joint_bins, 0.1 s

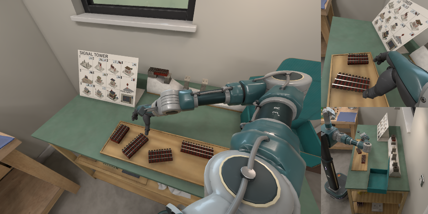R joints 73 88 -91 132 50 -42 71, 437 -227 119, 3 33 -94, 100 -8 1, 88, tips 15 -5 124, 24 98 126, 7 98 125, -10 40 66, -21 39 59. Torso joints 723. Base. Head -42 46. Camera 111 -59 606, 52 -46 -72, -67 -74 0

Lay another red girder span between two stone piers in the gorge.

143 121 104 128 121 135 127 233 128 128 128 128 128 128 128 128 128 128 128 128 128 128 128 129 128 128 128 128 128
